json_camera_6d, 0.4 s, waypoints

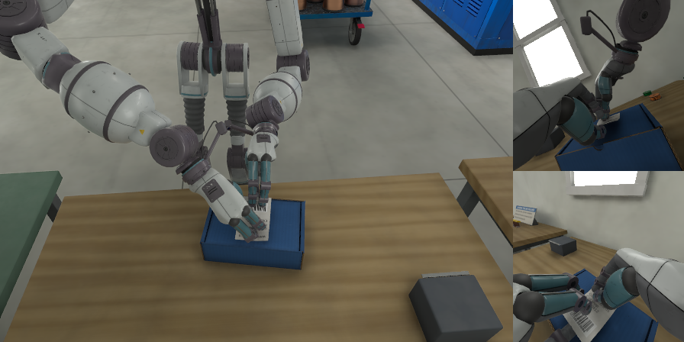R -2 121 790, 50 56 66, 36 56 -75, 0, tips 21 50 152, 30 65 154, 6 64 152. L -3 65 835, -7 100 0, -10 0 100, 17, tips 21 -38 153, 30 -75 155, 6 -75 154. Base. Camera 1542, -1 -71 -70
{"right": {"position": [-0.002, 0.121, 0.790], "rotation": [0.786, -0.613, -0.075, 0.362, 0.556, -0.748], "gripper": 0.000, "thumb": [0.021, 0.050, 0.152], "index": [0.030, 0.065, 0.154], "middle": [0.006, 0.064, 0.152]}, "left": {"position": [-0.003, 0.065, 0.835], "rotation": [-0.993, -0.069, -0.097, -0.097, -0.002, 0.995], "gripper": 0.017, "thumb": [0.021, -0.038, 0.153], "index": [0.030, -0.075, 0.155], "middle": [0.006, -0.075, 0.154]}, "base": [0.000, 0.000, 0.000]}

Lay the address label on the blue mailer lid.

{"right": {"position": [-0.002, 0.123, 0.792], "rotation": [0.787, -0.612, -0.078, 0.362, 0.560, -0.745], "gripper": 0.000, "thumb": [0.022, 0.053, 0.152], "index": [0.030, 0.062, 0.154], "middle": [0.006, 0.066, 0.154]}, "left": {"position": [0.003, 0.048, 0.846], "rotation": [-0.993, -0.069, -0.097, -0.097, -0.002, 0.995], "gripper": 0.017, "thumb": [0.021, -0.038, 0.153], "index": [0.030, -0.075, 0.155], "middle": [0.006, -0.075, 0.154]}, "base": [0.000, 0.000, 0.000]}
